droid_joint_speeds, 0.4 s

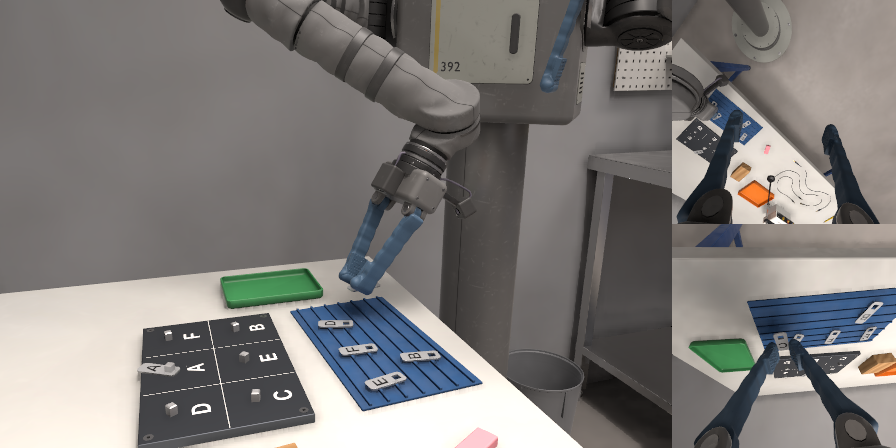R joints 96 7 -122 111 -148 104 -65, 475 -57 855, 44 -32 -84, 60 80 0, 16. L joints 118 54 -98 123 -106 115 -156, 400 222 1108, 0 0 -100, 11 99 0, 124. Camera 1123 240 1128, -86 -44 -27, -45 89 0

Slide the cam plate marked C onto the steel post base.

[0.04, 0.24, 0.00, -0.20, -0.01, -0.59, -0.68, 0.89, 0.00, 0.00, 0.00, 0.00, 0.00, 0.00, 0.00, 0.00]
